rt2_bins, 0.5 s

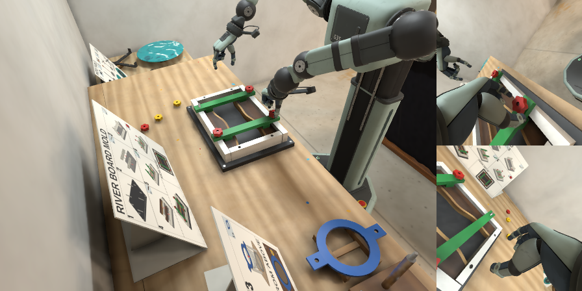R 503 -198 174, 1 1 -100, 100 -1 1, 38, tips 13 5 104, 13 74 105, 5 37 62, -8 33 55. L 433 54 102, 0 -1 -100, 14 99 -1, 27, tips 13 -12 105, 12 -67 106, 5 -36 62, -8 -34 55. Base. Camera 856 707 681, -23 -69 -69, -92 38 -7

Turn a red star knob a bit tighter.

0 128 128 128 128 128 128 136 128 128 128 128 128 128 128 128 128 128 128 128 128 128 158 128 128 128 168 128 128 128 128 128 128 128 128 128 128 128 128 128 128 128
